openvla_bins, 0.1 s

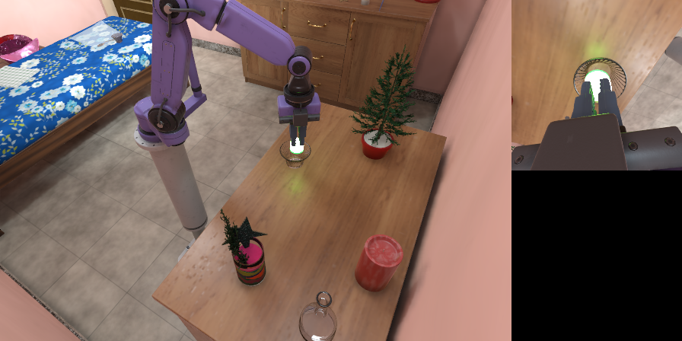R 108 -82 802, 7 68 73, -100 7 3, 10. Camera 654, -7 -67 -74

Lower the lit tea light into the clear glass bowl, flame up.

127 124 131 129 130 130 20
